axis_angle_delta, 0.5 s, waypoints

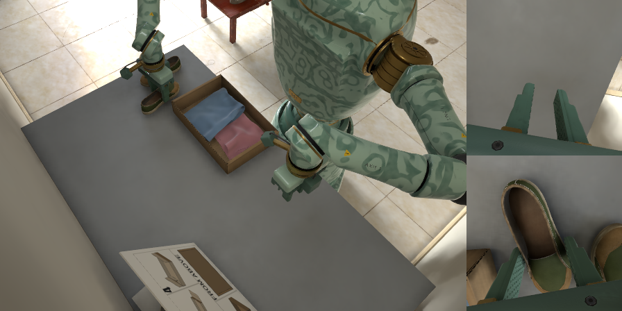R 505 -254 28, 0 0 -100, 16 -99 0, 48. L 461 292 174, -1 0 -100, -100 0 1, 25. Base. Camera 801 499 926, -33 -41 -85, -80 60 2

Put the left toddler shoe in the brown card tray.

right position: -0.5 0.8 6.5; rotation: 0.52 -0.82 0.24 0.1; gripper: 4.2
left position: 0.0 0.0 0.0
base: 0.0 0.0 0.0
